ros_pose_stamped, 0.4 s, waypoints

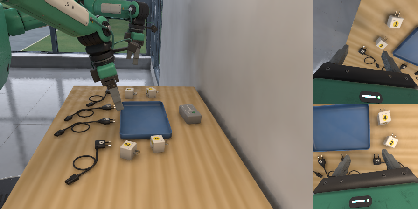R 512 -328 134, 28 -3 -96, -7 -100 1, 84. L 643 74 152, -14 -1 -99, 8 -100 0, 88. Camera 405 -1026 440, 29 86 -41, 95 -30 4
right_pose: {position: {x: 0.5119, y: -0.3283, z: 0.1345}, orientation: {x: 0.989, y: -0.032, z: 0.141, w: 0.009}}
right_gripper: {position: 0.0840}
left_pose: {position: {x: 0.6430, y: 0.0739, z: 0.1525}, orientation: {x: 0.997, y: 0.041, z: -0.069, w: 0.004}}
left_gripper: {position: 0.0880}

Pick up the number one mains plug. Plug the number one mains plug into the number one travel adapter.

right_pose: {position: {x: 0.4874, y: -0.2475, z: 0.0859}, orientation: {x: 0.966, y: -0.056, z: 0.251, w: 0.013}}
right_gripper: {position: 0.0710}
left_pose: {position: {x: 0.6903, y: 0.0094, z: 0.0927}, orientation: {x: 0.990, y: 0.077, z: -0.116, w: 0.010}}
left_gripper: {position: 0.0770}
